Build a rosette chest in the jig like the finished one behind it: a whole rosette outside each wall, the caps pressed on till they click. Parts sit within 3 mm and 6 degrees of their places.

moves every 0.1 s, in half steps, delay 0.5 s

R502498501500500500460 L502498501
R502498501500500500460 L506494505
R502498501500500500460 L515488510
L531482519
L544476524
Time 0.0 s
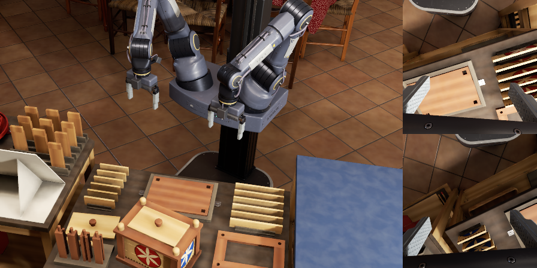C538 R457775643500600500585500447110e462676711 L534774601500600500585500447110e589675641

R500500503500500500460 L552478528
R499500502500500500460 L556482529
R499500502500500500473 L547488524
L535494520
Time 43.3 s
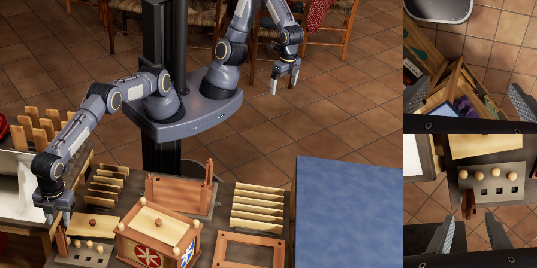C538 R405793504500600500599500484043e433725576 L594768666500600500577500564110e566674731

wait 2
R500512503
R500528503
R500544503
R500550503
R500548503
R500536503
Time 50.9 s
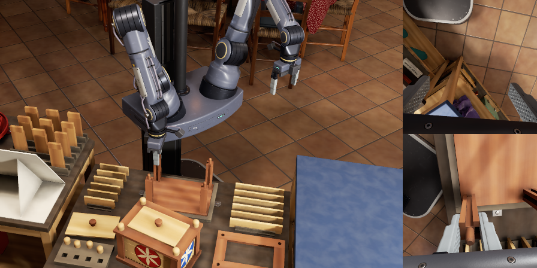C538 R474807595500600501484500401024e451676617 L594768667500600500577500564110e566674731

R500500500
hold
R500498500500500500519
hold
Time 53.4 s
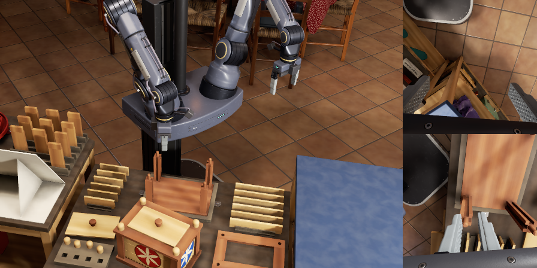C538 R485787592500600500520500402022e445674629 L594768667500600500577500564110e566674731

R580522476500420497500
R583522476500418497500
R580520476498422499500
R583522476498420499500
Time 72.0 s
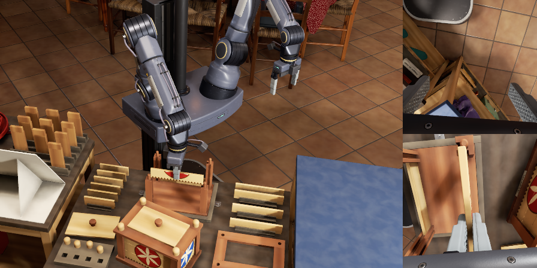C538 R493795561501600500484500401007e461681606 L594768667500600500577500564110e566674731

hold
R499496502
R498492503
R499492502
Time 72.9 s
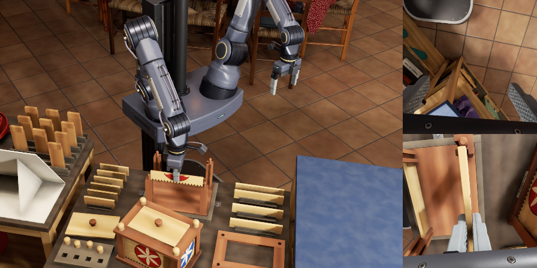C538 R493795561501600500484500401007e461681606 L594768666500600500577500564110e566674731

hold
hold
hold
R500514503
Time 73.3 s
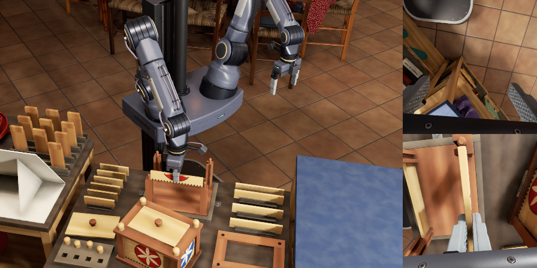C538 R493796560501600500484500401007e462681605 L594768667500600500577500564110e566674731

R500532503
R499554502
R499568502
R499576502
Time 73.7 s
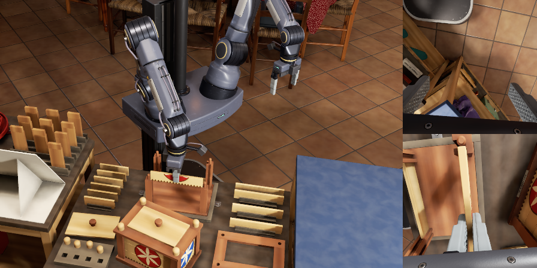C538 R493797560501600500484500401007e462681605 L594768667500600500577500564110e566674731

R499574502
R499568502
R499558502
R499542502
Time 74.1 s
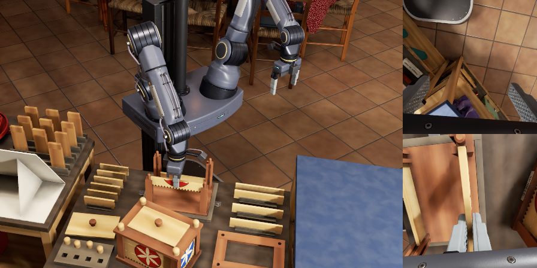C538 R493807560501600501484501401007e466685599 L594768667500600500577500564110e566674731

R499528502
R499516502
R499506502
hold
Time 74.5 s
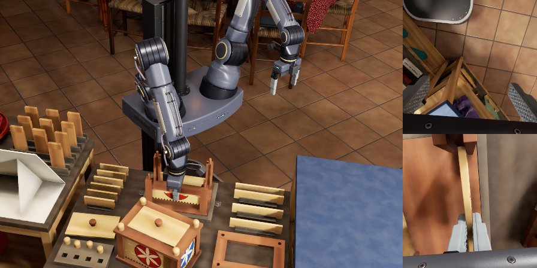C538 R493822561501600500484501401007e472693590 L594768667500600500577500564110e566674731

R499500502
hold
hold
R499500502500500500514
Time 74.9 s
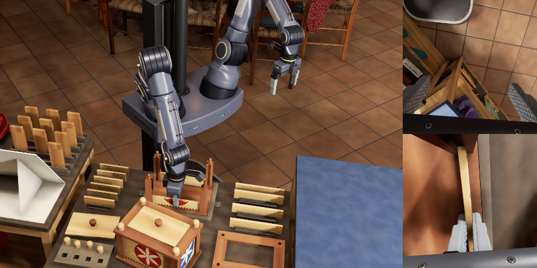C538 R493826560501600500484500401007e474696587 L594768667500600500577500564110e566674731

hold
hold
hold
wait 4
R499482502e489490507
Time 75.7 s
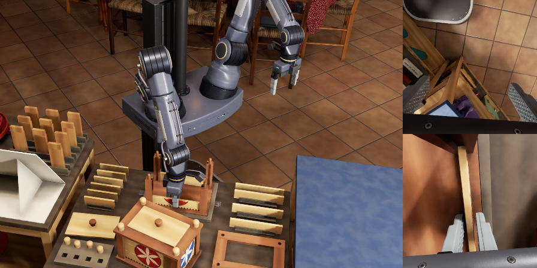C538 R493826561501600500484500401021e474696587 L594768667500600500577500564110e566674731

R499462502e481476521
R499430502e471458541
R499404504e462446559
R489392517e453440573
R477400533e448444579
R461422550e443454580
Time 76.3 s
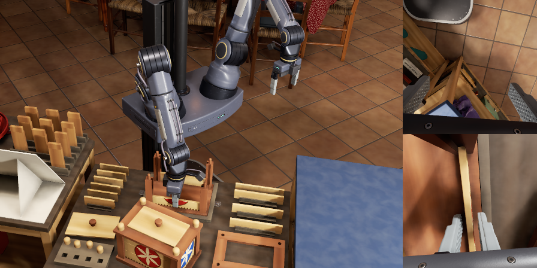C538 R492823560501600500484500401021e472694589 L594768666500600500577500564110e566674731

R444444568
R424472581
R412494583
R399512581
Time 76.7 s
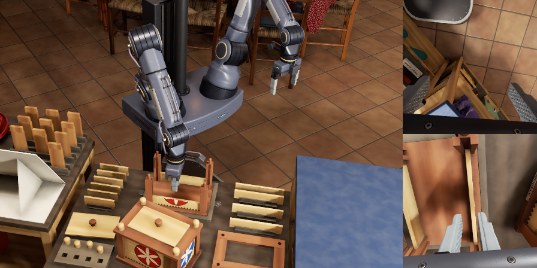C538 R490802564501600500484500401021e462682603 L594768667500600500577500564110e566674731

R394524574
R391532562
R388538552500498503500
R386544543
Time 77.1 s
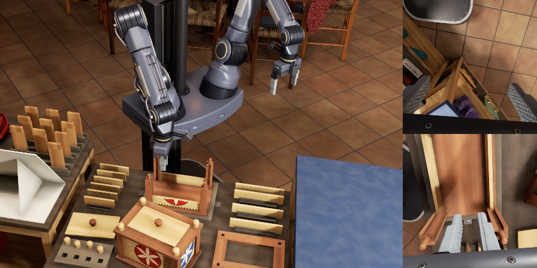C538 R476795579501600500484500401021e449675621 L594768667500600500577500564110e566674731

R386552533
R397560521
R420562511
R451552507
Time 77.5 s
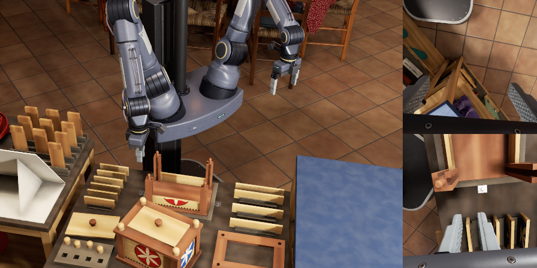C538 R453801592501600500484500401021e444674629 L594768667500600500577500564110e566674731

R476538504
R493518502
hold
hold
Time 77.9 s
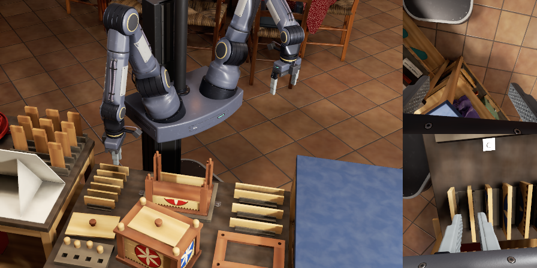C538 R433813597500600500484500401021e443679615 L594768667500600500577500564110e566674731

hold
hold
R499516502
R499534502
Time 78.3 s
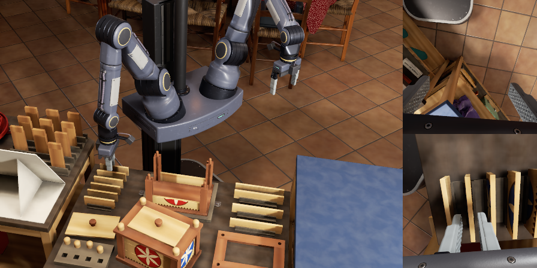C538 R429819598500600500485500401021e439683610 L594768667500600500577500564110e566674731

R499544502
R500546500
R500536500
R502520501
R502508501
hold
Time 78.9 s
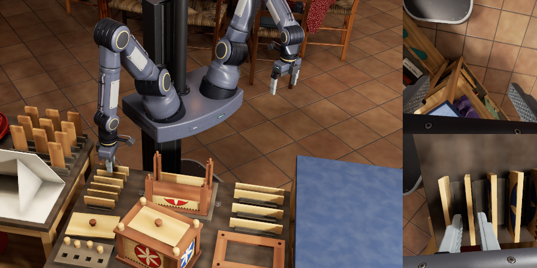C538 R429823598500600500484500401021e436688604 L594768667500600500577500564110e566674731

R499500502
R499498502500502500479
hold
hold
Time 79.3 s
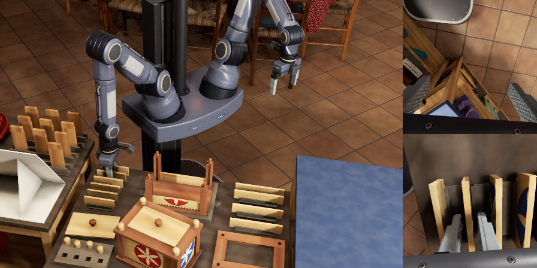C538 R430830598500600500485500401021e432693600 L594768667500600500577500564110e566674731

hold
hold
hold
hold
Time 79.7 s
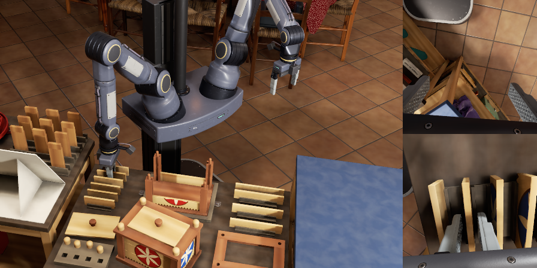C538 R429830598500600500484500401021e432693600 L594768667500600500577500564110e566674731

hold
R499484502
R499464502
R502440501
R506422499500494500500
R531414489500468500500
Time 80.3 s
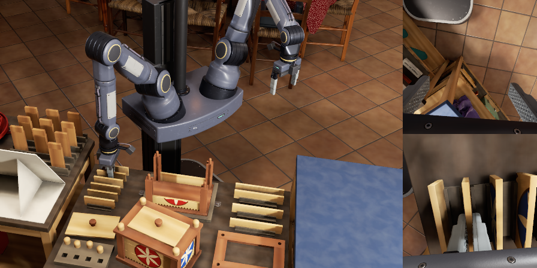C538 R429830598500600500484500401007e432693600 L594768667500600500577500564110e566674731

R557418479500440500500
R569426473500426500500
R571430471500424500500
R569436470500422500500
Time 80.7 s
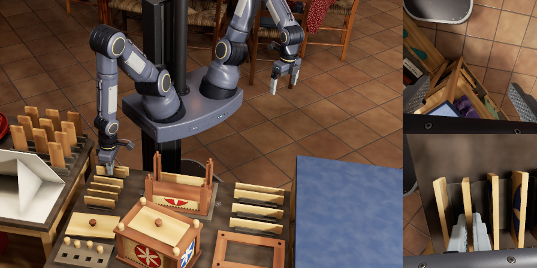C538 R429821597500600500484500401007e440683609 L594768667500600500577500564110e566674731

R572440470501422498500
R575444469501420498500
R575446469500420500500
R572452470500420500500
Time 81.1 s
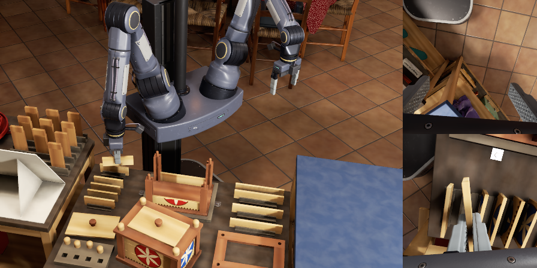C538 R441804593500600500526500403007e444674628 L594768667500600500577500564110e566674731

R568460472501426498500
R557480476500440497500
R544500483500456497500
R525516491500474500500
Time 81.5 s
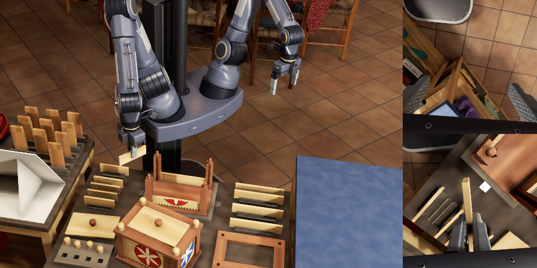C538 R456792586500600500574500433007e442673635 L594768667500600500577500564110e566674731

R507524498500490500500
R499518502
R499508502
hold
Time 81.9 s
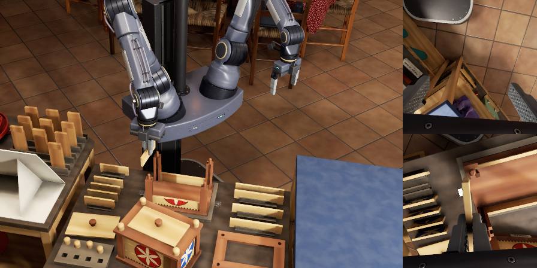C538 R469786581500600500597500476007e443674631 L594768667500600500577500564110e566674731

hold
R499508502
R499518502
R497526500
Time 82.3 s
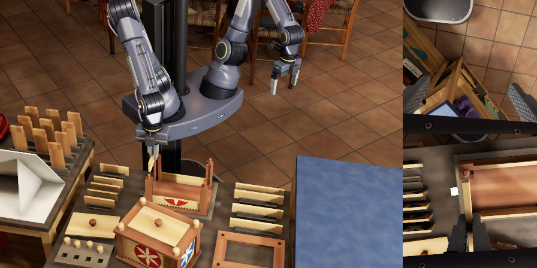C538 R471790580500600500599500484007e445674627 L594768667500600500577500564110e566674731

R497526500
R499520502
R500512503
hold
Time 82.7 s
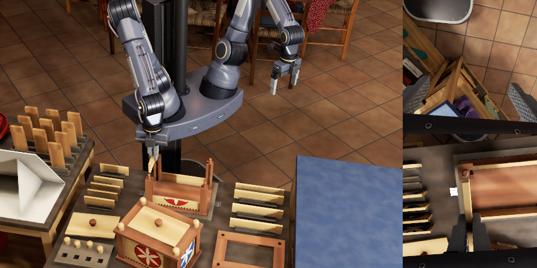C538 R471792580500600500599500484007e446674625 L594768667500600500577500564110e566674731

hold
hold
R499514502e500506484
R499532502
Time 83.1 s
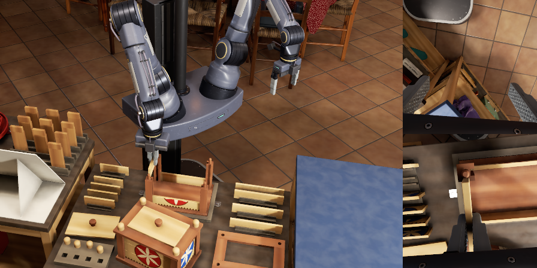C538 R471796580500600500599500484007e449675621 L594768667500600500577500564110e566674731

R499554502
R500568500
R500578500
R499574502
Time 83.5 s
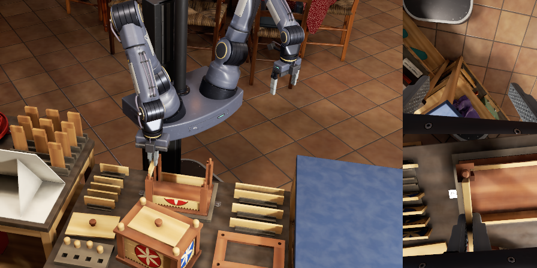C538 R471797580500600500599500484007e449675620 L594768667500600500577500564110e566674731

R499566502
R499558502
R499544502
R499530502
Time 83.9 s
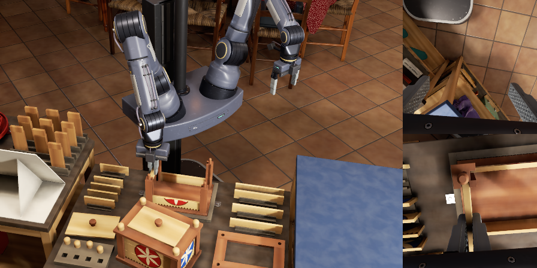C538 R471811580500600501599500484007e455681607 L594768667500600500577500564110e566674731

R499514502
R499506502
hold
hold
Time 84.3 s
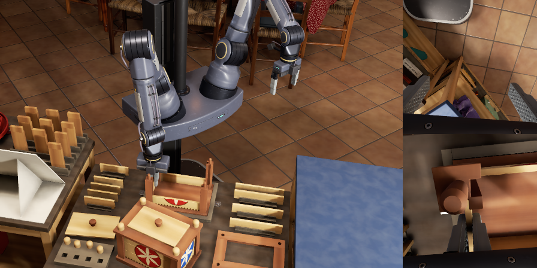C538 R471824580500600501599500484007e461689594 L594768666500600500577500564110e566674731

R500500500500500500514
hold
hold
R500500503
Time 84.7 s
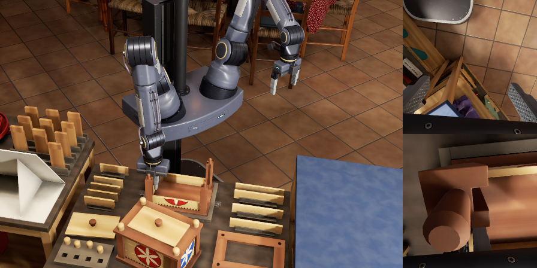C538 R471826580500600500599500484007e462690592 L594768667500600500577500564110e566674731

hold
hold
hold
hold
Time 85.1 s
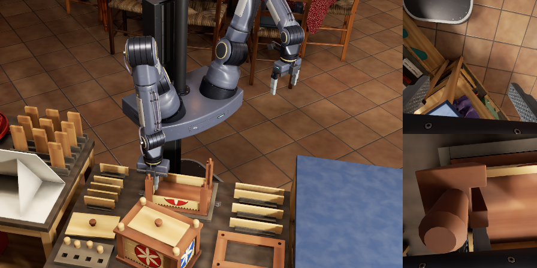C538 R471826580500600500599500484012e463690592 L594768667500600500577500564110e566674731

R499482502
R499464502
R499446502
R494440501500494500500
R473450502500472500500
R445470503500446500500
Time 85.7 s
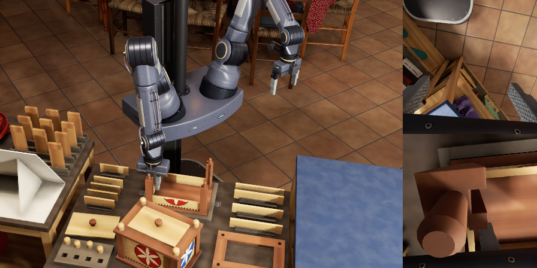C538 R471826580500600500599500484021e462690593 L594768667500600500577500564110e566674731

R425488502500426500500
R416500500500416500500
R412508502500410500500
R409514503500408500500
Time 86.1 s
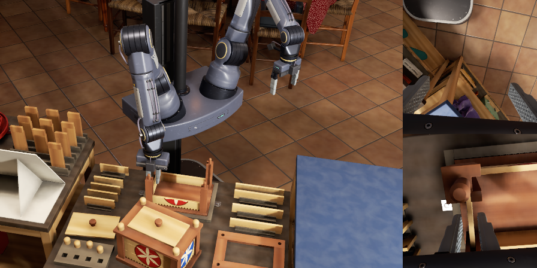C538 R470815580500600500599500488021e454682604 L594768667500600500577500564110e566674731

R412516502499410502500
R412516502499410502500
R418514502500416500500
R429514503500428500500
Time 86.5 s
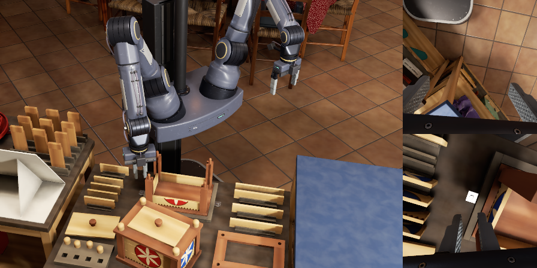C538 R455813580501600500591500541021e443682609 L594768667500600500577500564110e566674731

R448510502499448502500
R468504503499466502500
R486500502500484500500
hold
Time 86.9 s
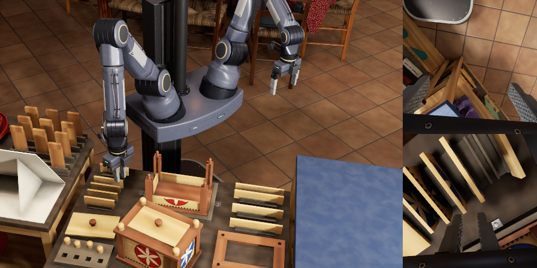C538 R436816580500600500548500588021e433686610 L594768667500600500577500564110e566674731

hold
hold
hold
R499516502
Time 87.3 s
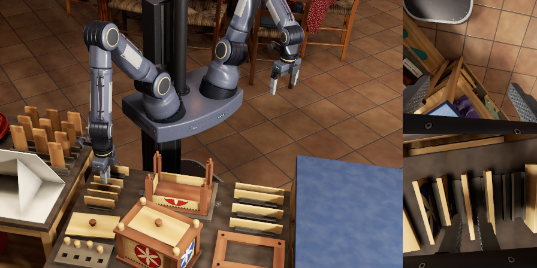C538 R427818580500600500517500599021e429688611 L594768667500600500577500564110e566674731

R499534502
R500546500
R502546501
R500536503
R499520502499500502500
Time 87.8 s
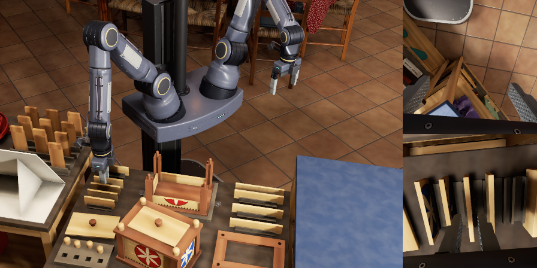C538 R426819580500600500516500599021e428688610 L594768667500600500577500564110e566674731

R500508500
hold
hold
R500498503500500500479
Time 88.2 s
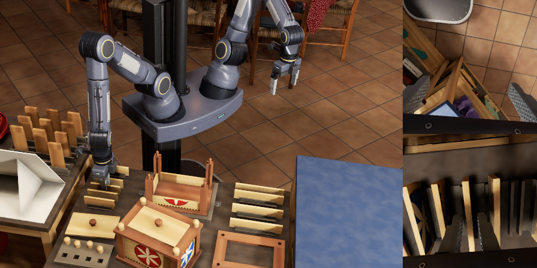C538 R427829580501600500516500599021e426695602 L594768666500600500577500564110e566674731

hold
hold
hold
hold
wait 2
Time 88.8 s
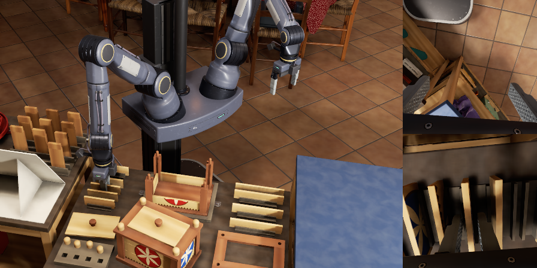C538 R427830580500600500516500599021e426696601 L594768667500600500577500564110e566674731

hold
R499482502
R500462500
R502428501500502500500
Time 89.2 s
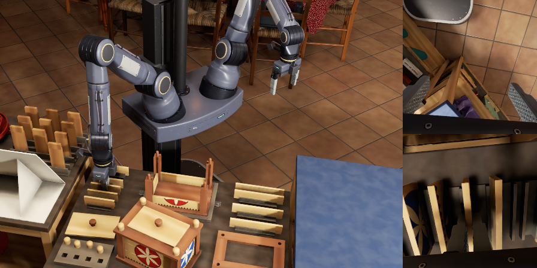C538 R427830580500600500516500599007e426696601 L594768667500600500577500564110e566674731

R509400502500504500500
R524384501500512500500
R544388499500520500500
R568400495501530498500
R585416492501540498500
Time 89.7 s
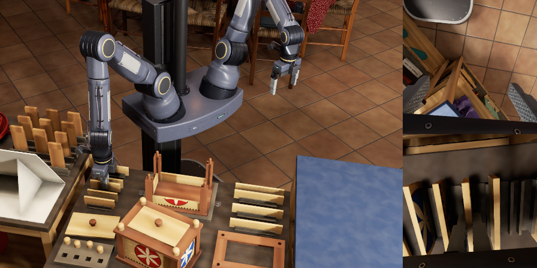C538 R427822580500600500517500599007e428690607 L594768666500600500577500564110e566674731

R599432494501548498500
R605450493500552500500
R610464492500554500500
R614472490498556499500
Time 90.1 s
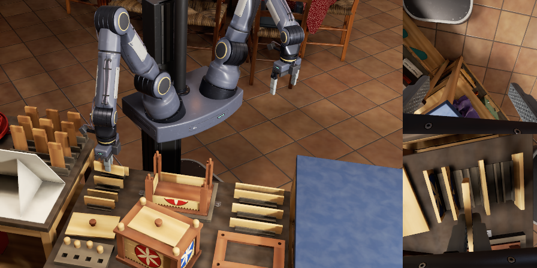C538 R435800579499600500530500595007e439677624 L594768667500600500577500564110e566674731

R613478492500556497500
R614478490500556497500
R616478491501558498500
R616478491500558500500e496524434
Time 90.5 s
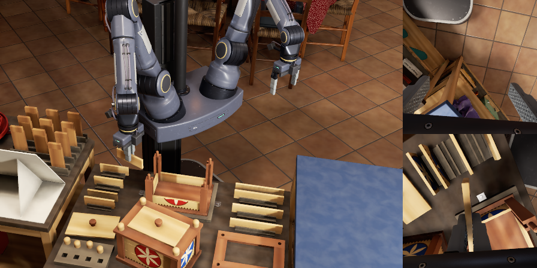C538 R457788578499600500562501578007e444674631 L594768667500600500577500564110e566674731

R614480490500558500500
R611486491500556497500
R613494492500556497500
R610504492498554499500
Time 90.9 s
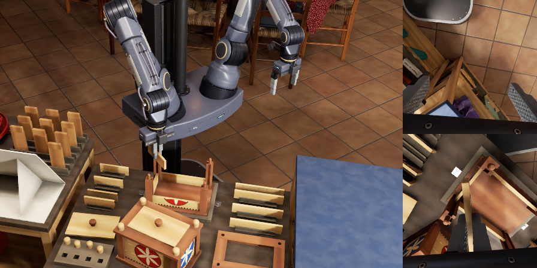C538 R481783576499600500588500548007e443676623 L594768667500600500577500564110e566674731

R591524495498546499500
R561540497500532500500
R530540498500518500500
R510534500
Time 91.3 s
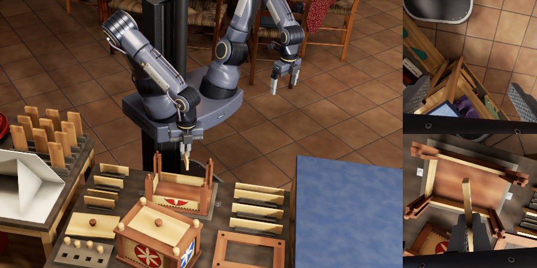C538 R505780573500600500600500509007e447682607 L594768667500600500577500564110e566674731

R499520502
R499506502
hold
hold
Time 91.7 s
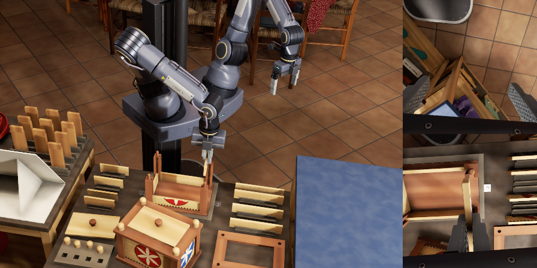C538 R519787572499600501599501485007e457688595 L594768667500600500577500564110e566674731

R497508500
R497518500
R499526502
R499526502
R499520502
